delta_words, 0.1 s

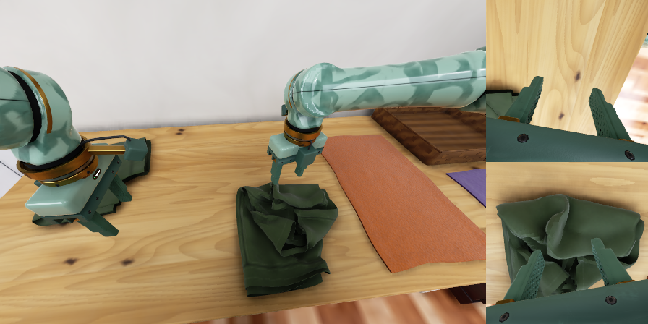R 111 334 281, -2 100 0, 93 2 37, 60. L -232 294 157, -1 100 0, 9 0 -100, 58. Base. Head -6 46. Camera 1236, 0 72 70, 100 0 0

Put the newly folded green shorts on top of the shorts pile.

R right 13 up 1 away 4 tipnear 1 ccw 8 L right 27 down 6 away 16 tipright 1 B500500500
